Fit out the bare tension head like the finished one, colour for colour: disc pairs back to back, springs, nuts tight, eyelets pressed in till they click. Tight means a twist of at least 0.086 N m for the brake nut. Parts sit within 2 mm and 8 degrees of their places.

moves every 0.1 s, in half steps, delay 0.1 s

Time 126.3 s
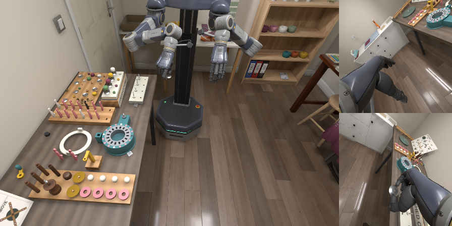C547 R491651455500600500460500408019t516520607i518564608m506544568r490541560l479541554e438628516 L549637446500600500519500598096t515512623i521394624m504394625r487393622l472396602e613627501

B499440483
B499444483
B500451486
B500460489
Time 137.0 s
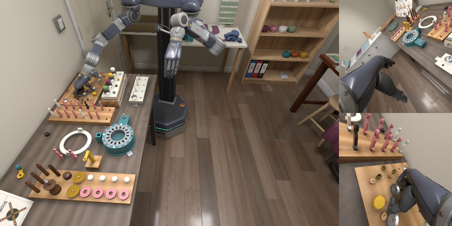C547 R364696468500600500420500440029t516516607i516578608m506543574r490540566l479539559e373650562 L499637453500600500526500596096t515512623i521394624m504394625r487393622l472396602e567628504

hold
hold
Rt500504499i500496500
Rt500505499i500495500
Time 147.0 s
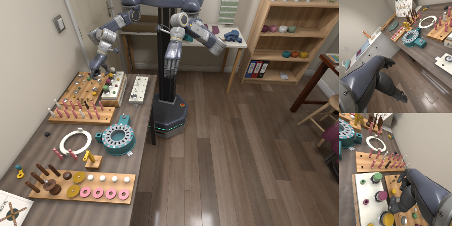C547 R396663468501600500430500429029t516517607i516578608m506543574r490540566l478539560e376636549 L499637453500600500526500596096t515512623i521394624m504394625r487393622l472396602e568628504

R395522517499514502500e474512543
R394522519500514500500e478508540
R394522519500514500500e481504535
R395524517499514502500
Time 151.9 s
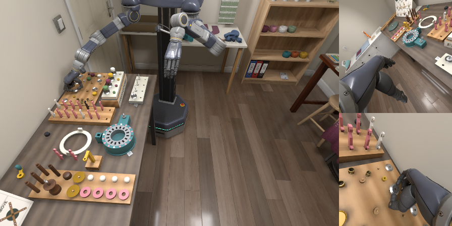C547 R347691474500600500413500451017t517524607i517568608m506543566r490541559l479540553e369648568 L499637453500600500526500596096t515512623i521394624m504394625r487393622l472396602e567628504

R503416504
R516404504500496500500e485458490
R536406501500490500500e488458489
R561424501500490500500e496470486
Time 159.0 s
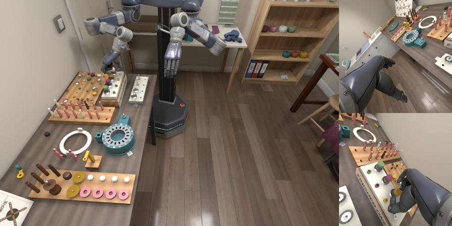C547 R410661479500600500411500454029t516516607i516578607m506544574r490540566l479539560e377617543 L499637453500600500526500596096t515512623i521394624m504394625r487393622l472396602e568627504

R391506511500534500500e466494541
R391508511500532500500e474502534
R398526510500532500500e479514525
R415552510500532500500e489528517
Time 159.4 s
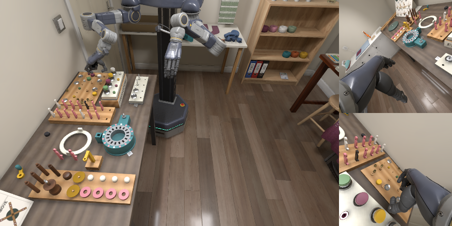C547 R386664481500600500403500477029t516516607i516578607m506544574r490540566l479539560e369613552 L499637453500600500526500596096t515512623i521394624m504394625r487393622l472396602e567628503

R442578507500532500500e502542501
R472594505499530502500e512552486
R492588502499526502500e519548478
R499570502500520500500
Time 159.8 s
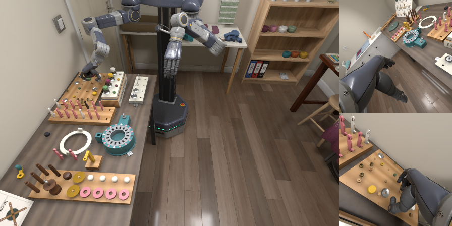C547 R375682482500600500400500501029t516516607i516578607m506544574r490540566l479539560e369621554 L499637453500600500526500596096t515512623i521394624m504394625r487393622l472396602e568628504

R502542501500512500500
R504520502
hold
R501498503
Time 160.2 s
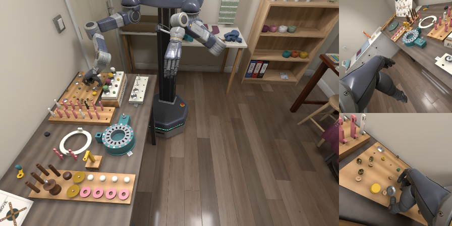C547 R375690482500600500400500509029t516516607i516578607m506544574r490540566l479539560e371627551 L499637453500600500526500596096t515512623i521394624m504394625r487393622l472396602e567628503

hold
hold
R501516503
R501532503
R500534500
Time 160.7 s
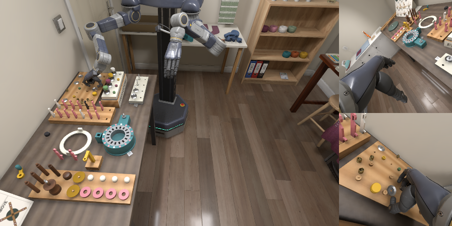C547 R375692482500600500400500509029t516516607i516578607m506544574r490540566l479539560e371628551 L499637453500600500526500596096t515512623i521394624m504394625r487393622l472396602e567628503

R500524500
R501510503
hold
hold
Rt500505499i500496500
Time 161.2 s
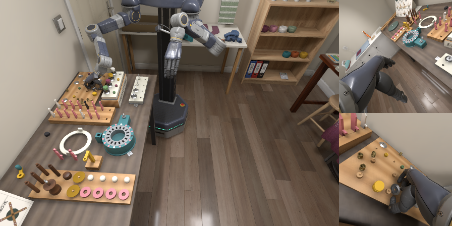C547 R375697482500600500400500509029t516516607i516578607m506544574r490540566l479539560e372631551 L499637453500600500526500596096t515512623i521394624m504394625r487393622l472396602e567628503

Rt500506499i500495500
hold
Rt501503500i501495500
R502500501i501495500
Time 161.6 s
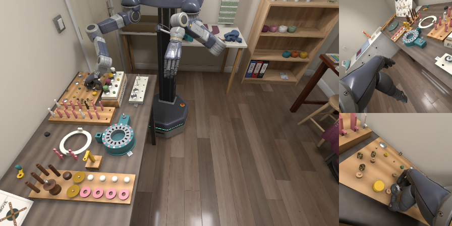C547 R375697482500600500400500509022t516522606i516573607m506544574r490540566l479539560e372631551 L499637453500600500526500596096t515512623i521394624m504394625r487393622l472396602e567628503

Ri500495500
Rt499496500i500496500
Rt500499500i500500501
Rt500503499i500498499m500500498r500500499l500500499
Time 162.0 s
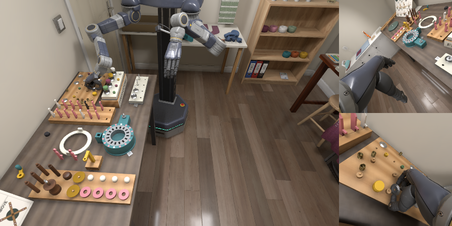C547 R375697482500600500400500509020t517521606i517568607m506544574r490540566l479539560e372631551 L499637453500600500526500596096t515512623i521394624m504394625r487393622l472396602e567628503

Rt500505499i500497499m500500497r500500497l500500497
R501498503t500504499m500500497l501500497
R501492503i500496499m500500497r500500497
R499482502t500503500m500500497r500500497l501501498
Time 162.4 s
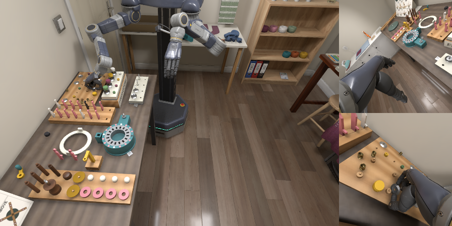C547 R375696482500600500400500509017t517524606i517568607m506544571r490540563l479539557e372631551 L499637453500600500526500596096t515512623i521394624m504394625r487393622l472396602e567628503

R499466502m500500497l500500498e497476496
R501448503t500503499m500500497r500500497l500500498
R501424503500498500500
R501406503500494500500m500500497r499501498l500501498
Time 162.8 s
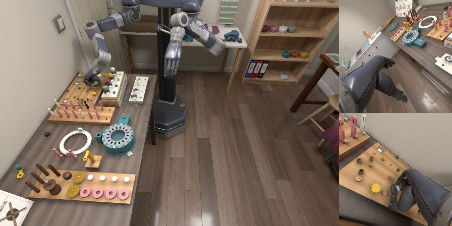C547 R375688482500600500400500508016t517525607i517568607m506544567r491540560l479539554e371627551 L499637453500600500526500596096t515512623i521394624m504394625r487393622l472396602e567628503

R506400501500484500500e489448508
R515402501500474500500e488442509
R541416500500470500500m500501499r500501499l500501499
R568436496500468500500
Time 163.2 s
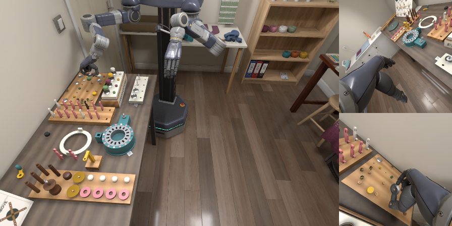C547 R378666482500600500400500494016t517525606i517568607m506544565r490541558l479540553e369616553 L499637453500600500526500596096t515512623i521394624m504394625r487393622l472396602e567628504

R588462494500468500500
R600486493500468500500e525490468
R602498492500470500500e529492464
R602502492500470500500e533502461
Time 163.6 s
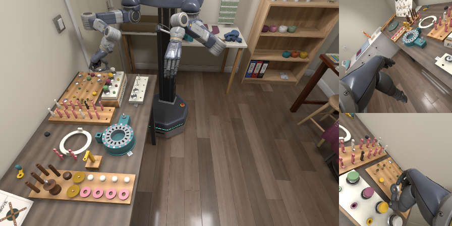C547 R397660480500600500405500470017t517525606i517568607m506545564r490542558l478541552e372611549 L499637453500600500526500596096t515512623i521394624m504394625r487393622l472396602e567628503

R604504493500468500500e539506458
R601502494500468500500e540500460
R601502494500470500500e542500461
R601504494498470499500e546502462
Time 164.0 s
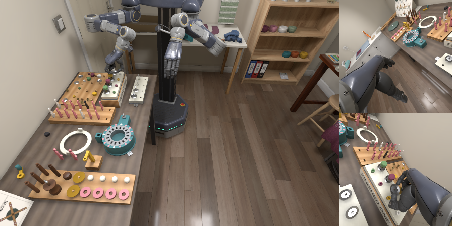C547 R420660479499600500414499448017t517525606i517568607m506545564r490542558l478541552e380611541 L499637453500600500526500596096t515512623i521394624m504394625r487393622l472396602e567628504

R597518494498468499500e544514465
R585538494501468498500e539524471
R561564497501470498500e525530484
R534580500500472500500e506536497
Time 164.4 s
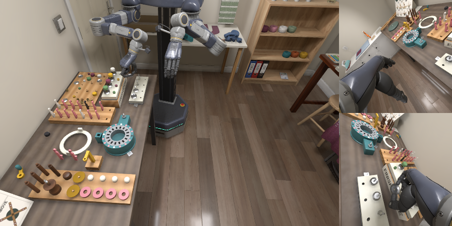C547 R440667477500600500429500429017t517525606i517568607m506545564r490542558l478541552e389614533 L499637453500600500526500596096t515512623i521394624m504394625r487393622l472396602e567627504

R512570502498478499500e498534504
R503550504498486499500
R498528504
R499510502500498500500
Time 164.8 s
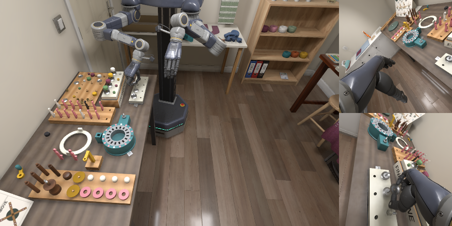C547 R443681477500600500440500420017t517525606i517568607m506545564r490542558l478541552e390620533 L499637453500600500526500596096t515512623i521394624m504394625r487393622l472396602e567628504

hold
hold
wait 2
R499500502
R501504503
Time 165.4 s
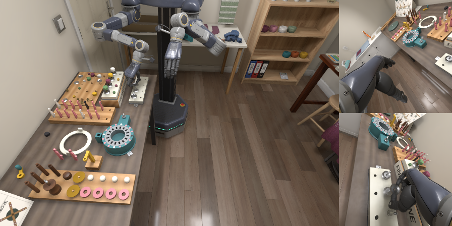C547 R443681477500600500440500420017t517525606i517568607m506545564r490542558l478541552e390621533 L499637453500600500526500596096t515512623i521394624m504394625r487393622l472396602e567628504

R501508503
R499514502
R499520502
R499526502
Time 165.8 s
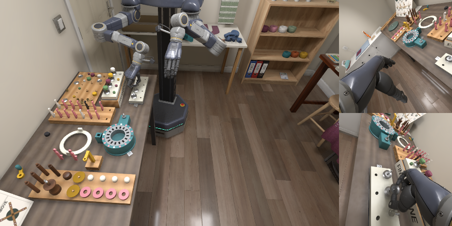C547 R444684477500600500440500420017t517525606i517568607m506545564r490542558l478541552e390622533 L499637453500600500526500596096t515512623i521394624m504394625r487393622l472396602e567628504

R499530502
R501524503e503508499
R501514503
R499506502
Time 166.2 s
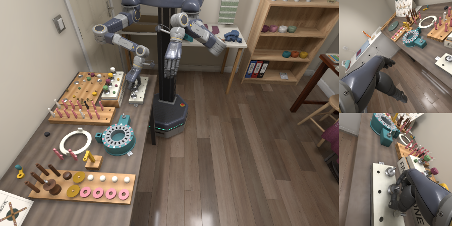C547 R444690477500600500440500420017t517525606i517568607m506545564r490542558l478541552e390625533 L499637453500600500526500596096t515512623i521394624m504394625r487393622l472396602e567628504

hold
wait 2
Rt500501499i500498499
Rt501500500i500499500
Rt500498500i500502500
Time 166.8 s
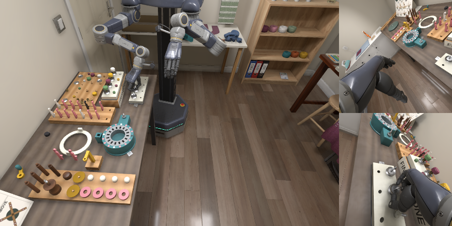C547 R444690476500600500440500420017t517525606i517568607m506545564r490542558l478541552e390626533 L499637453500600500526500596096t515512623i521394624m504394625r487393622l472396602e567628504

Rt499497500i499503500
Rt499496500i500504500
Rt498493501i499507500m500499504r500500502l500499502
Ri499506500m500500506l500499504
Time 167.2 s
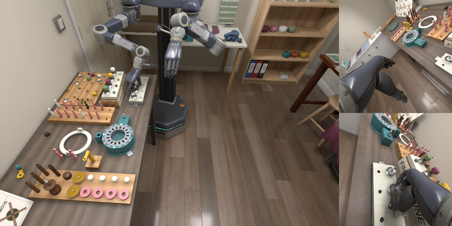C547 R444690477500600500440500420021t516522606i517571608m506545564r490542558l478541552e390626533 L499637453500600500526500596096t515512623i521394624m504394625r487393622l472396602e567628504

Rt500497500m500500506r500499506l500499503
Rm500500505
Rm500499504r500499505l500500502
Rr500500502l500500503
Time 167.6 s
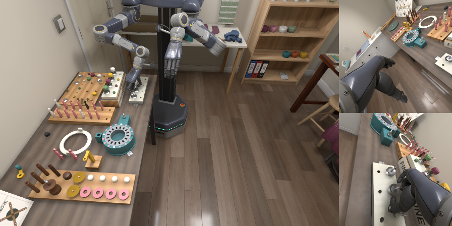C547 R444690476500600500440500420029t516517607i516577608m506544571r490541563l478540556e390626533 L499637453500600500526500596096t515512623i521394624m504394625r487393622l472396602e567628504

R499496502r500500502l500500502
R499490502m500500501l501500502
R501480503
R500460504
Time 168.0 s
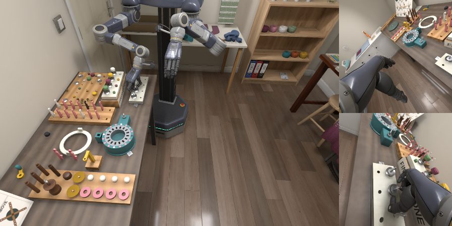C547 R444689476500600500440500420029t516517607i516577608m506543574r490540566l478540558e390625533 L499637453500600500526500596096t515512623i521394624m504394625r487393622l472396602e567628504

R498434504l500499501e496466498
R499414502e494452499
R499400502e493450501
R488398505500498500500e486452508 Le500500500
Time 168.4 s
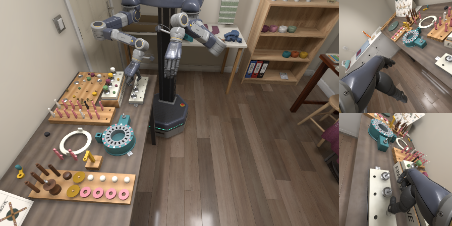C547 R444676477500600500440500420029t516517607i516577608m506543574r490540566l479539560e389618533 L499637453500600500526500596096t515512623i521394624m504394625r487393622l472396602e567628503

R469404510500496500500e472452521
R441430516e455468537
R415468522500498500500e435492556
R400498525501496498500e426504571
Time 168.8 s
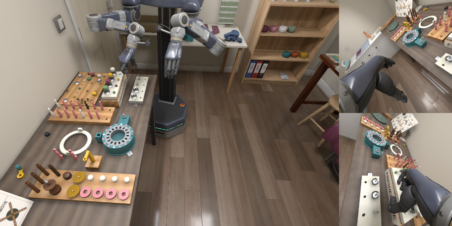C547 R437657478500600500442499419029t516517607i516577608m506543574r490540566l478539560e383609538 L499637453500600500526500596096t515512623i521394624m504394625r487393622l472396602e567628504

R395514525501496498500e429512580
R397520525500496500500e436518583
R399522526e443516587
R399522526500498500500e452520588
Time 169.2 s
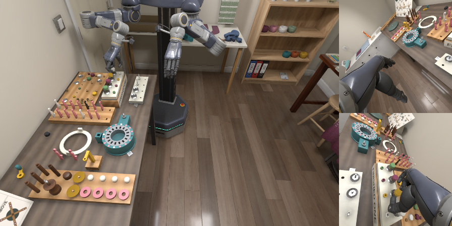C547 R414658483500600500444500417029t516517607i516577608m506543574r490540566l478539560e368611555 L499637453500600500526500596096t515512623i521394624m504394625r487393622l472396602e567628504

R397520525500496500500e462520586
R397520525e469516586
R398520524499498502500e477516579
R400520525499498502500e484518575
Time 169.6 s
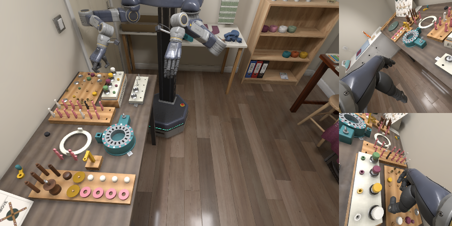C547 R392663488501600500446500416029t516517607i516577608m506543574r490540566l478539560e358614575 L499637453500600500526500596096t515512623i521394624m504394625r487393622l472396602e567628504

R400520525500496500500e489516569
R397520525e493516567
R399520526500498500500e498518554
R401522526499496502500e501518544
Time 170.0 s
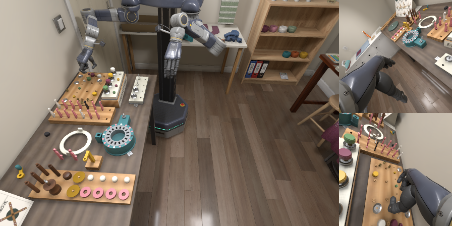C547 R369668493500600500448500414029t516517607i516577608m506543574r490540566l478539560e356618591 L499637453500600500526500596096t515512623i521394624m504394625r487393622l472396602e567628503

R402530524e502520538
R415546522500498500500
R434564516500496500500
R458570509
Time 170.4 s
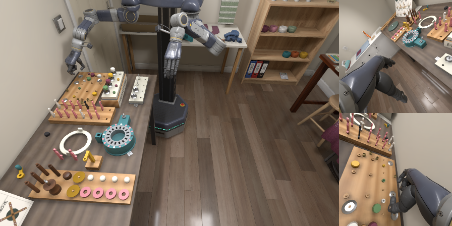C547 R348676498500600500450500413029t516517607i516577608m506543574r490540566l478539560e356623600 L499637453500600500526500596096t515512623i521394624m504394625r487393622l472396602e567628504

R481562506e506534501
R495542504e504518497
R501518503
hold
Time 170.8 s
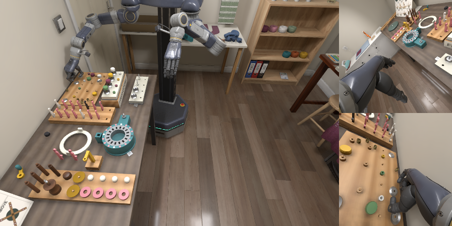C547 R341689499500600500451500413029t516517607i516577608m506543574r490540566l478539560e357630601 L499637453500600500526500596096t515512623i521394624m504394625r487393622l472396602e567628504

hold
hold
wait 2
R504498500
hold
